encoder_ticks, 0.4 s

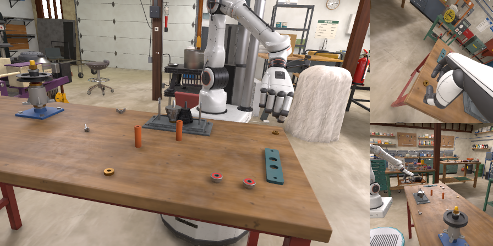R joints -61 -9 130 -56 46 63, 360 367 47, 2 0 -100, 96 26 2, 16, tips 24 40 154, 25 93 157, 9 62 105, -14 57 94, -31 56 85. Torso joints 357. Base. Camera 1264 430 334, -84 -41 -35, -46 89 5
1355,1945,3526,1412,2572,2769,16,24,40,154,25,93,157,9,62,105,-14,57,94,-31,56,85,357,0,0,2048

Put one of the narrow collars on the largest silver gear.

1356,1947,3529,1417,2564,2775,16,24,40,154,25,93,157,9,62,105,-14,57,93,-30,56,85,357,0,0,2048
